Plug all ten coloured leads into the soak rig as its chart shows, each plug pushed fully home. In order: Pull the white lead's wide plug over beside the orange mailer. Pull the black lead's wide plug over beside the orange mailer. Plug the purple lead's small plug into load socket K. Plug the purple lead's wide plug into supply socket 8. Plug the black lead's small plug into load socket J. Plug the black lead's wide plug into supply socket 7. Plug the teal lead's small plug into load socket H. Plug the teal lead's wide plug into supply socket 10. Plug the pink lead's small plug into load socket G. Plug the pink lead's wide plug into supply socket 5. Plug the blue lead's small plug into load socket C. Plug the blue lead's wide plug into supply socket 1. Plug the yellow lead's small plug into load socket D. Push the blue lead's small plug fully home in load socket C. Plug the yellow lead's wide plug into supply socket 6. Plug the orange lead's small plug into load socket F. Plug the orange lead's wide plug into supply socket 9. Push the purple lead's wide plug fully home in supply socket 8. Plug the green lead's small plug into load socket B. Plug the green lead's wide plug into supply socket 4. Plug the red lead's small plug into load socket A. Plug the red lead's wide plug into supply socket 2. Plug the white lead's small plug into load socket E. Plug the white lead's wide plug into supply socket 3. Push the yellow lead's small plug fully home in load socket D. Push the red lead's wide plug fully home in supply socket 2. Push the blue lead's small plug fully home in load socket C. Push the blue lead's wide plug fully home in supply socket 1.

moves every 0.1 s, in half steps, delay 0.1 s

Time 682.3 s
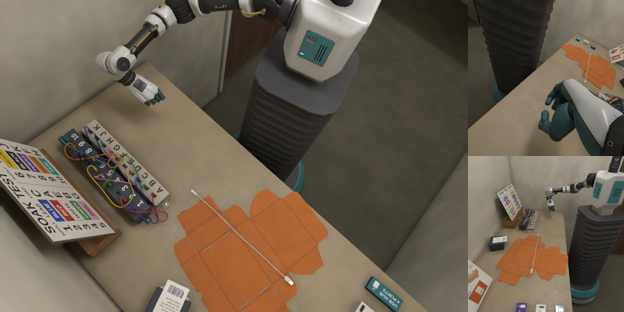C566 R453775432516595527585500447004t517533606i518560608m506543574r490540566l479539559e479711482

hold
hold
B500501502
B501503510
B502506521
B503510533
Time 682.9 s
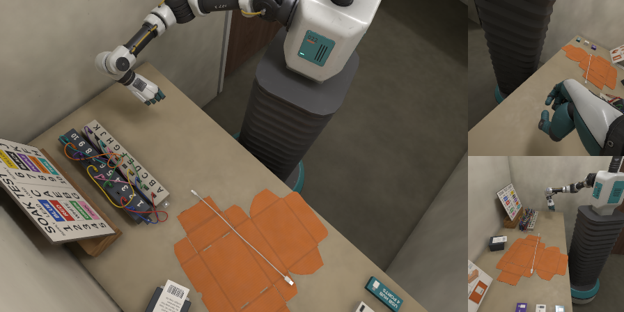C566 R454774431517595527585500448004t517533606i518560608m506543574r490540566l479539559e478711480

B504514544
B505517554
B506519562
B506521569
B506523577
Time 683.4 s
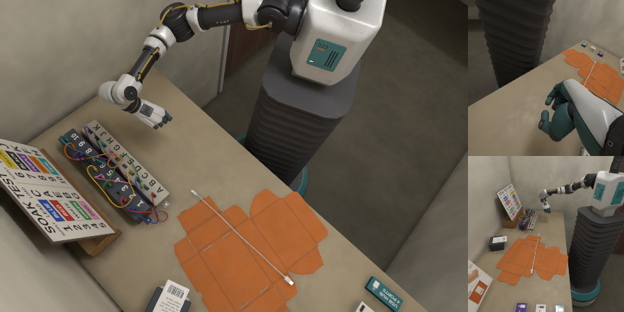C566 R462774404512595530593500463004t517533606i518560608m506543574r490540566l479539559e478710457

B506524580
B507525583
B507526585
B507526584
B507525581
